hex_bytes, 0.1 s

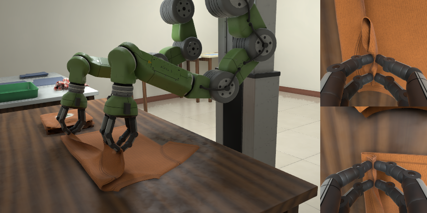R -359 338 1063, -23 96 -13, 84 26 48, 1, tips 18 -9 145, 18 8 144, -18 8 144, -18 -8 145. L -138 308 803, -15 98 -9, 85 18 49, 0, tips 18 9 145, 18 -7 144, -18 -7 144, -18 8 144. Base. Camera 1156, -1 24 97, 100 5 0

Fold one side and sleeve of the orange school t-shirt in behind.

7FF82581984C80D7FAFFF8008008008008008008008008008008008007F585F84181F8037FFFFF800800800800800800800800800800800800800800800
